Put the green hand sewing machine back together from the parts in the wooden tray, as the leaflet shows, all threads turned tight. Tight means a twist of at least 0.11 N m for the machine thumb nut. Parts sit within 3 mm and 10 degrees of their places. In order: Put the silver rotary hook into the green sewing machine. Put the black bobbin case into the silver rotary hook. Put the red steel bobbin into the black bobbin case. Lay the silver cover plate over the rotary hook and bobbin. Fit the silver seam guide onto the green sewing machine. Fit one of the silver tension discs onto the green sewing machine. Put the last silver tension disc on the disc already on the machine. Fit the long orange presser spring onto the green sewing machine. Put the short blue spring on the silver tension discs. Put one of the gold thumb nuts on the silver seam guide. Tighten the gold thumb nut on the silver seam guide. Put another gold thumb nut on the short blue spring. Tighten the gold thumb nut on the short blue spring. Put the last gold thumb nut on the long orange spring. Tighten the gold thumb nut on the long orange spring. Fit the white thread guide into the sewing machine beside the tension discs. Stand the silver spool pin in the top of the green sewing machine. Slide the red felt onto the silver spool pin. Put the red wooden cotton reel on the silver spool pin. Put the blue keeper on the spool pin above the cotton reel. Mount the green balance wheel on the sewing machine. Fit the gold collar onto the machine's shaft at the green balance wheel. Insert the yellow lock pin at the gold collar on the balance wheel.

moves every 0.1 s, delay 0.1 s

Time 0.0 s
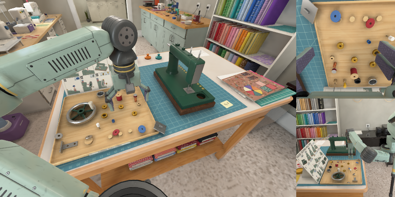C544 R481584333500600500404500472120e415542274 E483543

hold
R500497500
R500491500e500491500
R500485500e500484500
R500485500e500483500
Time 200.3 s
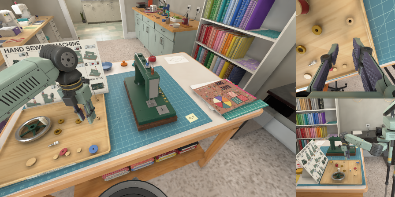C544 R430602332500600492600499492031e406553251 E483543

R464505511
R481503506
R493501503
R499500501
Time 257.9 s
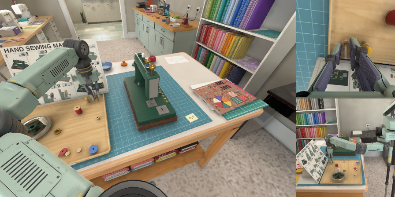C544 R429609375500600500410500456013e414559286 E483543

hold
hold
hold
hold
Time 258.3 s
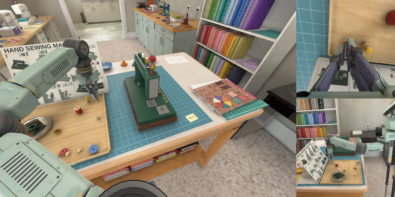C544 R429609375500600500410500456004e414559286 E483543

hold
hold
hold
R500486500
R502472501
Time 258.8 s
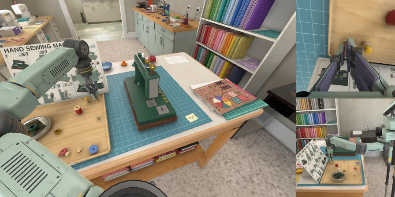C544 R429609374500600500410500456004e414558286 E483543

R511465504502500500500
R523464509503502500500
R531464513503503500500
R536466515503503500500
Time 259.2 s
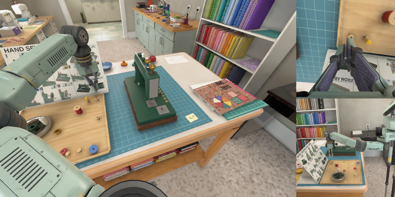C544 R436593377500600503409502458004e419551290 E483543

R537466516503503500500
R537466515502503500500
R538466515503503500500
R536467515504504500500
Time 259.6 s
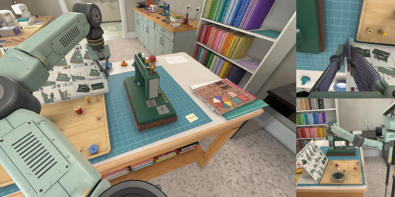C544 R452578384501600507408503462004e428543298 E483543

R537466515506504499500
R538468516507504499500
R539469516505504500500
R538470515501503500500
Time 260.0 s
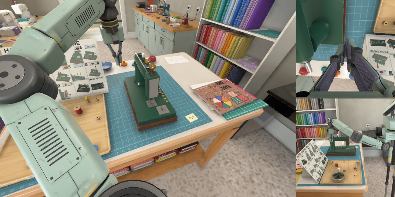C544 R469563390502599515406507468004e439537305 E483543

R540470516497502501500
R538473515494502502500
R531487512494502502500
R521500508495501502500
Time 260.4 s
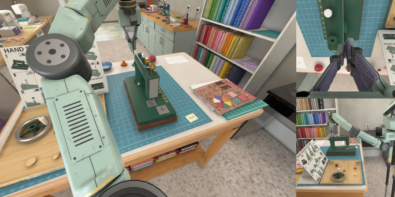C544 R486551397501600509404504471004e461532317 E483543

R510503504
R503501501499500500500
hold
R499501500
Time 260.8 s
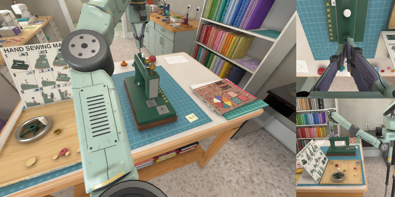C544 R490551398500600505404501472004e466533319 E483543

hold
R499503502500500501500
R499504503500500502500
R500505503
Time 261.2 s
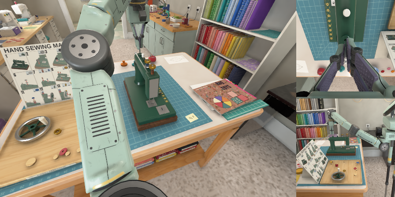C544 R490552399499600505404501472004e466533319 E483543

R500504501
R500503500
R500504500
R500505501
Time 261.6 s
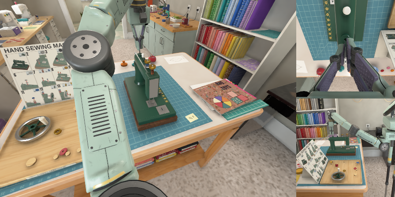C544 R490553399498600506404500472004e466533319 E483543

hold
hold
R500499500502500501500
R501494499504500501500
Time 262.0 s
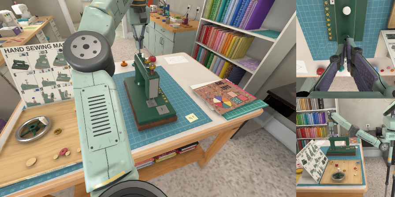C544 R490553399498600506404500472004e465533319 E483543

R500494498504500501500
R500497499
R500499500
hold
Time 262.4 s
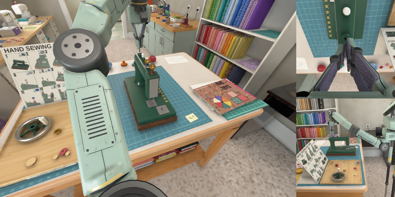C544 R490551399497599510404500472004e463532317 E483543

R500499500499500499500
R500499500494500498500
R500501500489500497500e535496510
R501500500491500497500
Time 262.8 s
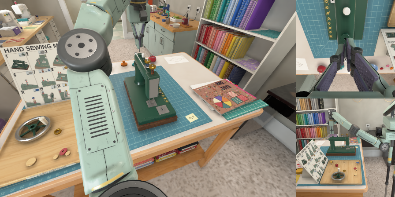C544 R490551399499600504404500472004e471532320 E483543

R501497499e513496501
R500501499e500496498
R499502500500500500500
R500502500499500499500
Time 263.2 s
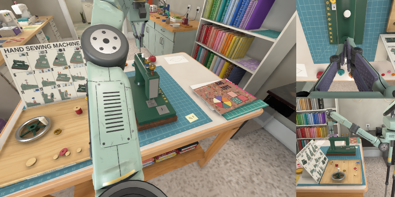C544 R490551398501600499404500472004e474531320 E483543

hold
hold
R500503500502500501500
R501503499506500502500e472499491
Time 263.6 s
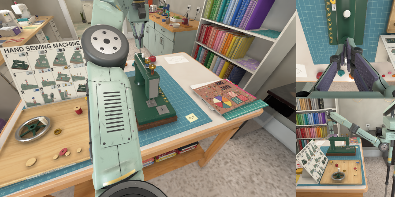C544 R490552398502600498404501472004e473530319 E483543

R500501497509500502500
R500500497509500502500
R501502497507500502500
R501504499504500501500
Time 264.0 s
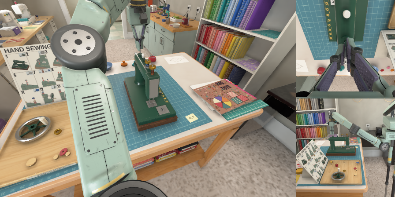C544 R490553397498599510404501472004e461529314 E483543

hold
R500501500
R500501500500500500500
hold
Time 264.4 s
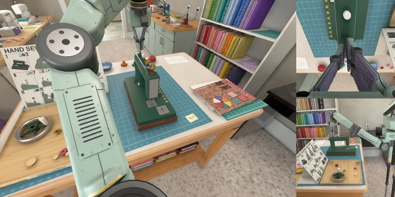C544 R490554397497599513404501472004e459529313 E483543

hold
R500501499500500500510
R500500499500500500506
hold
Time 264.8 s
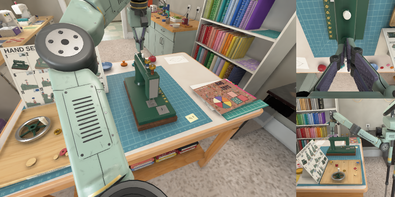C544 R490554397497599513404501472004e459529313 E483543

hold
hold
hold
hold
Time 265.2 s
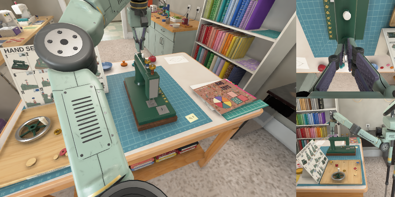C544 R490554397497599513404501472012e459529313 E483543

hold
R501490491501493498529e494502498
R501482481502485497500e487501493
R500486470502477495500e476498484
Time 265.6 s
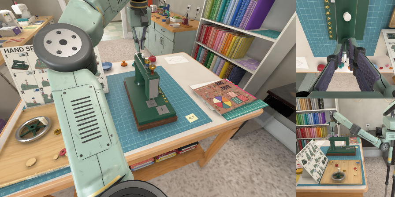C544 R490551394498599514407503465017e456529311 E483543

R500495463502471494500e468497476
R497501461501468493500e466502476
R495504462500467492500e468506478
R492506464499467493500e471506478
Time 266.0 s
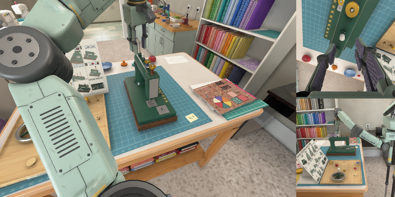C544 R489549378500599517432512428041e441529301 E483543

R490508466498468493500e474510481
R488509467497468493500e476509480
R484510469497467494500e478503475
R483511470496466495500
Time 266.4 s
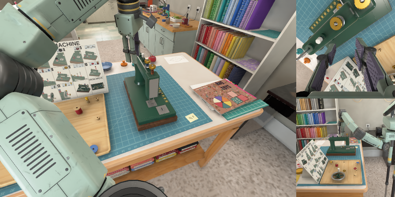C544 R484552364502599516476516404041e430532290 E483543

R482512471496467495500
R480512472496468495500
R479513473495467495500e483509476
R479514473496467496500e483512477
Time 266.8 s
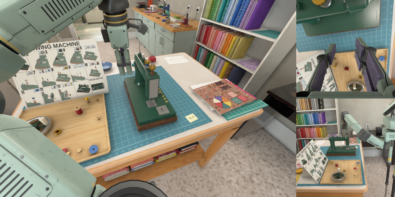C544 R476558351502599512526511404041e422533277 E483543

R478515474496467497500
R478515474496467497500
R478516473496467496500
R477517474497467497500e489508467
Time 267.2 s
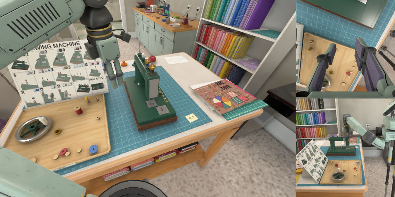C544 R466564340502600508570504429041e416534263 E483543

R477518474497466497500e488514470
R478519476497467497500e492510468
R477520475497467497500e495507464
R477521475497467497500e492516469
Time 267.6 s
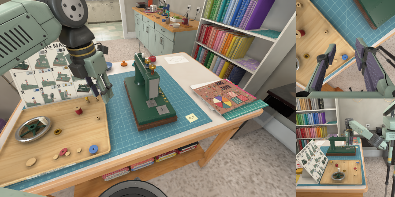C544 R456572328504600505596498472041e412539247 E483543

R476521476497467497500e493518470
R475523478497467498500
R474524478497467498500
R473525479497467498500
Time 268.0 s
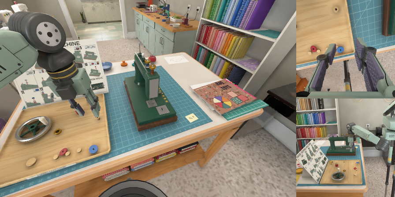C544 R445582318505600504597494523041e410545232 E483543

R473526481497467498500
R472526483497467498500
R471527483497467498500
R470529484497467498500
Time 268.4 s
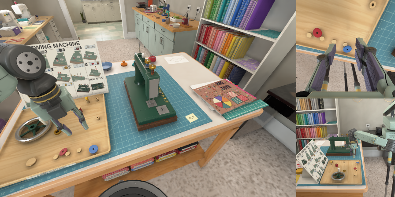C544 R432594310507600502573493568041e413546219 E483543

R470529485496468498500
R474524488497473499500
R480519491498479500500
R489510495499489500500
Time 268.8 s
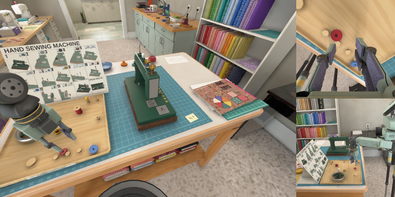C544 R420606304510600501536495593041e415547213 E483543

hold
hold
R500500500500500501500
R500500500
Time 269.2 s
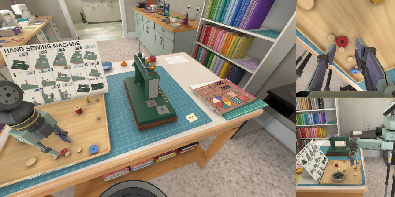C544 R419607304509600501530496595041e415547212 E483543

hold
R501501500
R501505498499498501500e496510500
R501511495499495502500e495517497
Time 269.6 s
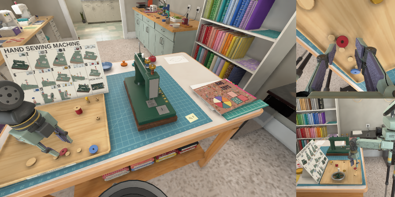C544 R419608303509600501529496596041e415549212 E483543

R501514496e496516497
R501514499500499501500
R500509500
hold
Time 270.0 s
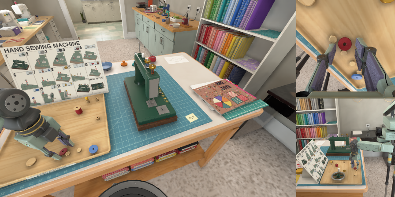C544 R419613302506600501525498597041e413554211 E483543

hold
hold
R500500500500500500485
hold
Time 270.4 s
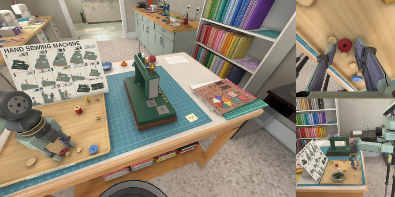C544 R419614302506600501526498597040e413554211 E483543

hold
hold
hold
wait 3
R500492500
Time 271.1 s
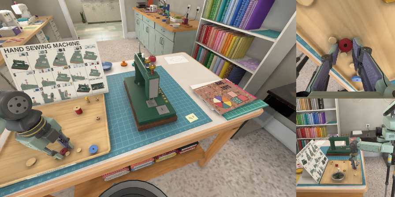C544 R419614302506600501526498597029e413554211 E483543

R500486500
R500490500
hold
hold
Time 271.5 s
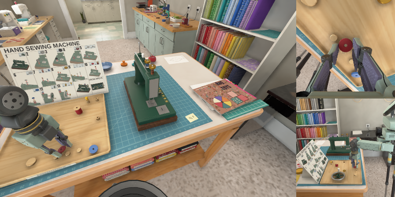C544 R419610302506600501526497597029e414552211 E483543

R509491511501505501500
R518481522502511501500
R524476529503514502500
R526475533503515502500
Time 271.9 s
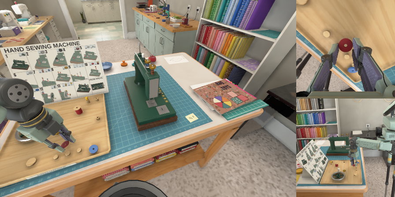C544 R424604308505600502536496593029e412548219 E483543

R527474533503514502500
R528473533503514501500e491498538
R528473533503513501500e490505542
R528473535503513501500e495498544
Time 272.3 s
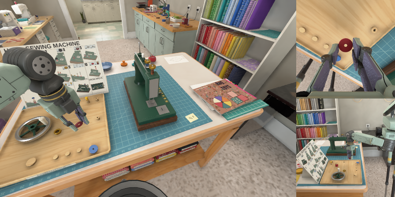C544 R437592323503600506556493583029e409546237 E483543

R527474534503512502500e502489541
R528473533503512502500e506485540
R528473534502512501500
R527473534502512501500e508493544
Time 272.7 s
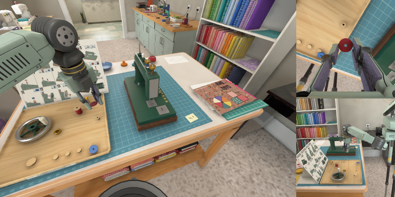C544 R449580338502600509571492570029e412540255 E483543

R528473534503512501500e508501547
R528474534503511501500e513496543
R528474534503512502500e518489540
R528474533503512502500
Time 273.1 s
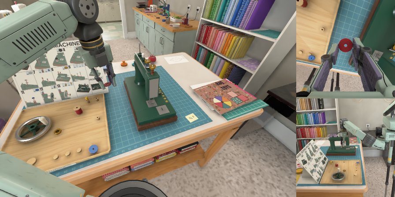C544 R462568353503599511582492556029e418537275 E483543

R528473534504512502500
R528473535504513502500
R527473534503513502500
R527472534503514503500
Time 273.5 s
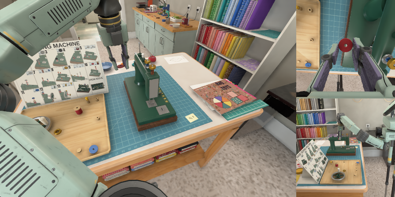C544 R475556368502599515592492539029e431532291 E483543

R527472534504515504500
R527473532504514503500
R523477528503512503500
R516483521502510503500e528499521
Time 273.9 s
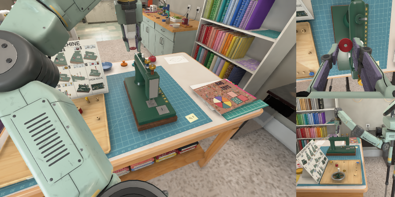C544 R487544382502598518598495518029e447527304 E483543

R508491511e515502513
R502498504
R499500500501500500500
hold
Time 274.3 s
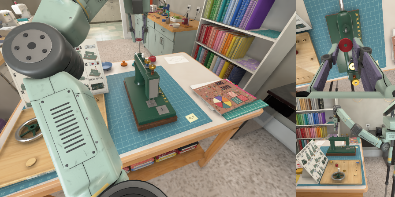C544 R490540386501598519599497511029e451527307 E483543

hold
R499503510
R498506519
R499508517
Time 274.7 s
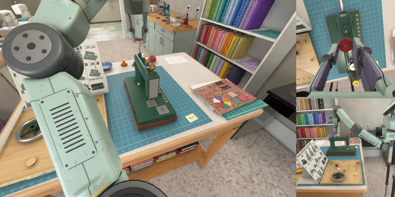C544 R490541389501598520599497511029e454528310 E483543

R499508511
R500504505
R500502502
hold
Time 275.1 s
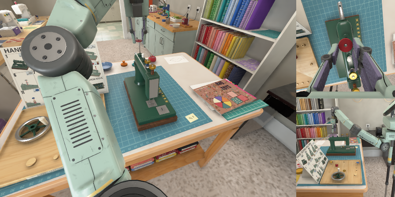C544 R490544393501598520599497511029e455530311 E483543

R500500500
hold
hold
R500501499
R500503499
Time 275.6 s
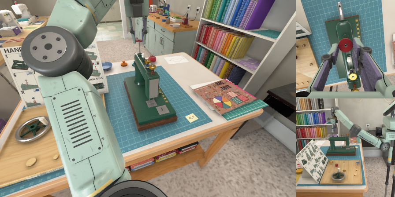C544 R490544393501598520599497511029e454530311 E483543

R500503500
R500503500
R500503500
hold
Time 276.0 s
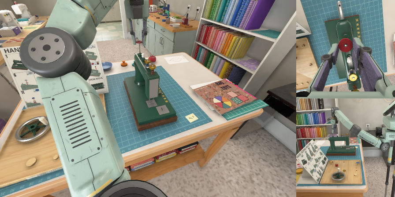C544 R490546393501598520599497511029e454530311 E483543

hold
hold
R500509501
R501519503
R501523504
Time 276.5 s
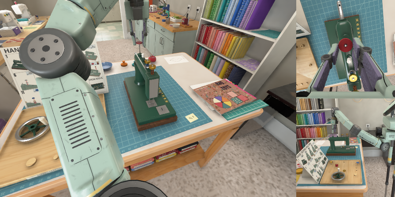C544 R490548393501598520599497511029e452532311 E483543

R501522503
R500519503
R500515502
R500509501
